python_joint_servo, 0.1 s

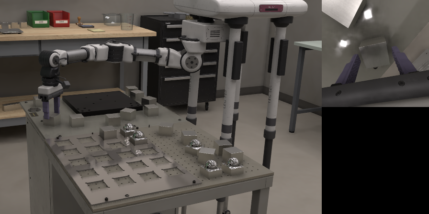R joints 25 95 -92 56 -84 92 -103, 905 38 45, -1 1 -100, 72 69 0, 66. Torso joints 542. Base. Camera 1339 1790 619, -45 -85 -29, -89 46 4
arm.servo_j([0.432, 1.665, -1.598, 0.971, -1.468, 1.605, -1.795])
arm.gripper.move(0.066)
torso.move(0.542)
base.move(0.000, 0.000, 0.000)

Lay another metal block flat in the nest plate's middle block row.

arm.servo_j([0.433, 1.646, -1.607, 0.975, -1.478, 1.585, -1.793])
